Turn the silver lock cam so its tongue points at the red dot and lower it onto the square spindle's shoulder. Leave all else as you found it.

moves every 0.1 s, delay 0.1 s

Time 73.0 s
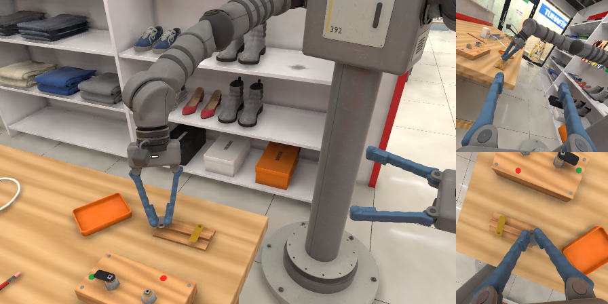C534 R464630378503595467401498486011e492557477 L559599374412507546542468585124e681585397

R500501500
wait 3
R500501500500500500516
hold
hold
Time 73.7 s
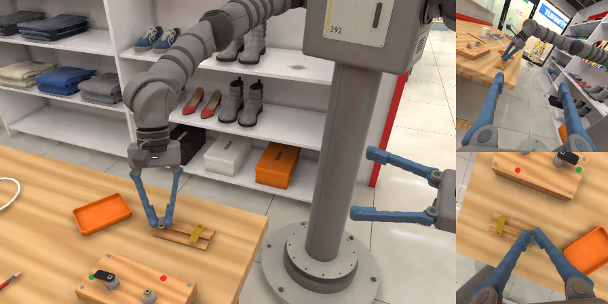C534 R464630378502594467401497486011e492557477 L559599374412507546542468585124e681585397

hold
hold
hold
R500500500
R500497500495500498500e485509516
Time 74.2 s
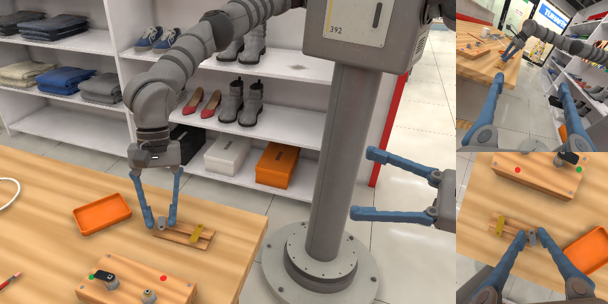C534 R464630378502594467401498486027e492557477 L559599374412507546542468585124e681585397

R500494500489500496500
R498493502483500496500
R498493502479499496500
R500496503477499496500
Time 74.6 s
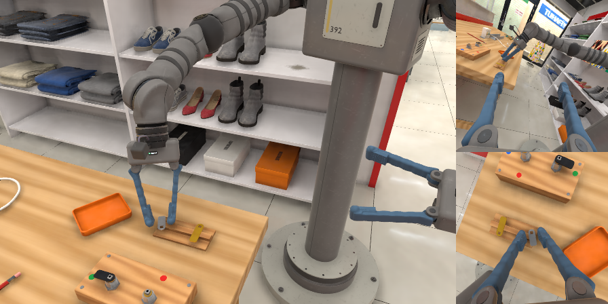C534 R464629378505590457401499486027e485561484 L559599374412507546542468585124e681585397

R500497504477499496500
R500497504476500496500
R499497504476500496500
R499497504476500496500
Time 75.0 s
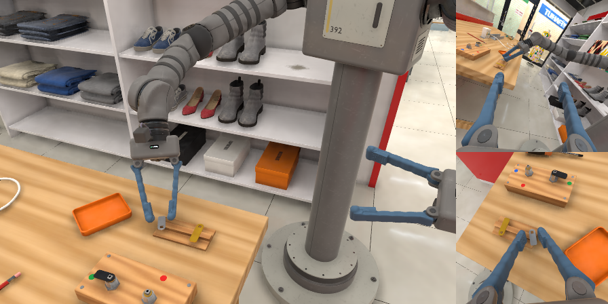C534 R464628379509576435401499486027e476571501 L559599374412507546542468585124e681585397

R499497505476500496500
R499498505476500496500
R499498505477500496500
R499498505478500497500
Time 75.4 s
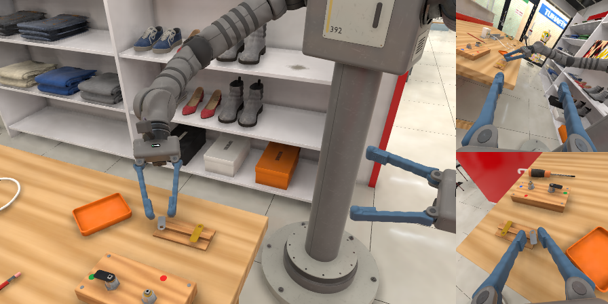C534 R464627381512556418401500485027e475583514 L559599374412507546542468585124e681585397

R499498504481500497500
R498499503486500498500
hold
hold
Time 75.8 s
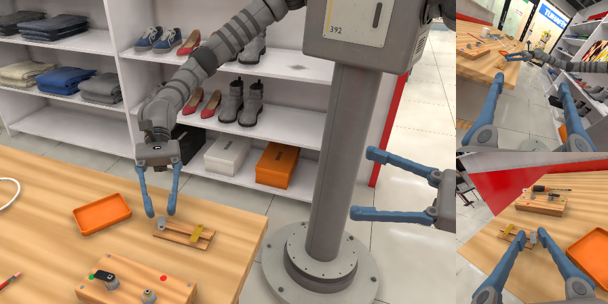C534 R463627382514539409401500485027e479593521 L559599374412507546542468585124e681585397

hold
hold
hold
R501504498502500501500
R501507496505500501500
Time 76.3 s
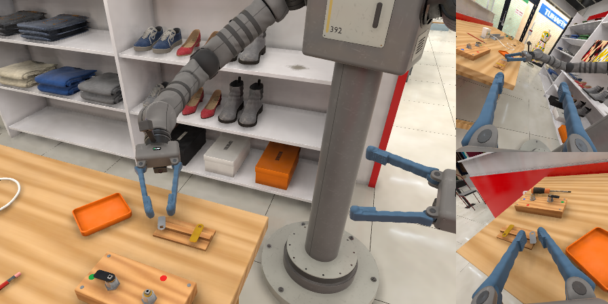C534 R463627382514537408401500485027e480594521 L559599374412507546542468585124e681585397

R502510495506500501500
R502510495506500501500
R501507496505500501500
hold
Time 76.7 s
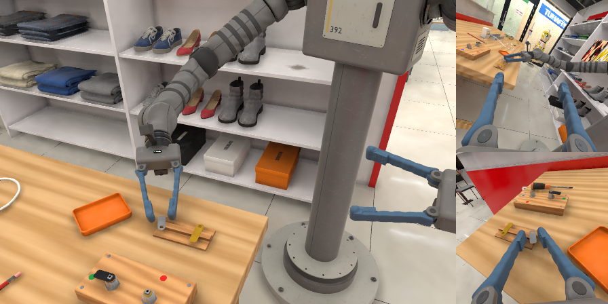C534 R464629381514542410401500485027e479593519 L559599374412507546542468585124e681585397

hold
hold
hold
R500500500500500500482
